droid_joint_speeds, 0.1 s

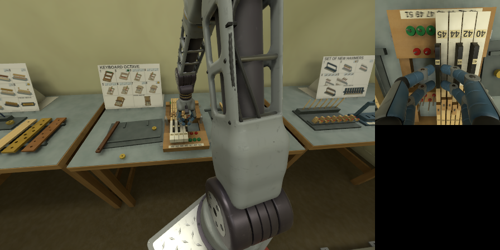R joints 20 24 119 -1 37 -79, 727 -158 85, -1 -1 -100, 50 87 -1, 11, tips 19 -13 146, 18 14 146, -18 14 146, -18 -13 146. Torso joints 385. Base. Head -35 43. Camera 289 142 542, 60 -42 -68, -58 -82 0

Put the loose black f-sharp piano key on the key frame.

[0.00, 0.00, 0.00, 0.00, 0.00, 0.00, 0.87, 0.000, 0.000, 0.000, 0.000, -0.017, 0.011, 0.000, -0.007, 0.013, 0.000, 0.010, 0.005, 0.000, 0.000, 0.000, 0.00, 0.00, 0.00]
